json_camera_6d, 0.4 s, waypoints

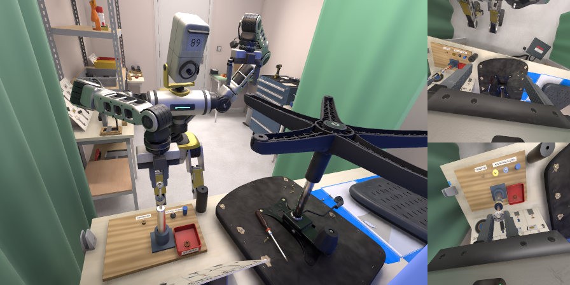R -163 120 601, -10 87 49, 94 -9 34, 23. L 116 -249 824, -9 87 49, 93 -9 35, 110. Base. Camera 707, 9 -87 -49
{"right": {"position": [-0.163, 0.120, 0.601], "rotation": [-0.341, -0.486, 0.805, 0.935, -0.089, 0.343], "gripper": 0.023}, "left": {"position": [0.116, -0.249, 0.824], "rotation": [-0.348, -0.486, 0.802, 0.933, -0.094, 0.348], "gripper": 0.110}, "base": [0.000, 0.000, 0.000]}

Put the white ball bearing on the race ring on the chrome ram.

{"right": {"position": [-0.164, 0.127, 0.605], "rotation": [-0.340, -0.486, 0.805, 0.935, -0.089, 0.342], "gripper": 0.000}, "left": {"position": [0.116, -0.249, 0.824], "rotation": [-0.348, -0.486, 0.802, 0.933, -0.094, 0.348], "gripper": 0.110}, "base": [0.000, 0.000, 0.000]}
